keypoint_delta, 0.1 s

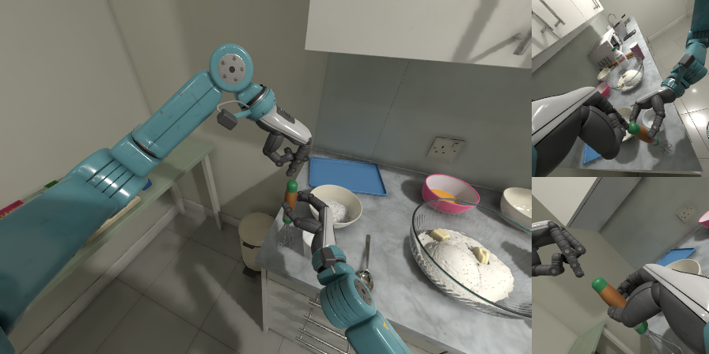R 58 375 337, -75 2 66, 66 -2 75, 22, tips 17 32 123, 21 70 126, 5 70 126. L 48 283 347, 1 100 -5, -100 0 -2, 0, tips 21 -44 80, 17 -48 125, 6 -44 75. Base. Head 12 41. Camera 557, 0 66 75, 100 0 0

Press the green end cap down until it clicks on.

R499501499510501512491502490t499526489i500483496m499491497 L437481513536498477534493485t501499500i499500500m500500500 B500500500
